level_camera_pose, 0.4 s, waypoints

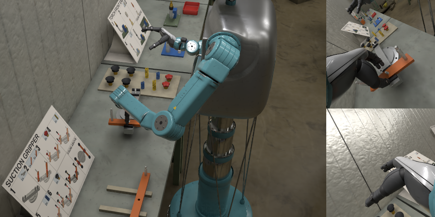R -64 1067 1864, -95 9 -30, -31 -38 87, 96, tips 15 -12 123, 21 106 124, 4 106 125. L -140 1227 1457, -2 100 1, -4 1 -100, 44, tips 15 -17 124, 24 -76 126, 7 -77 126. Base. Camera 2167, 1 63 78, 100 -1 0
R484767716405509470469462587096t500500500i500500500m500500500 L465807614498600501496501400044t500500500i500500500m500500500 B500500500

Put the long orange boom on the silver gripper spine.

L455805592464593511524520405055t500506500i500494500m500494500
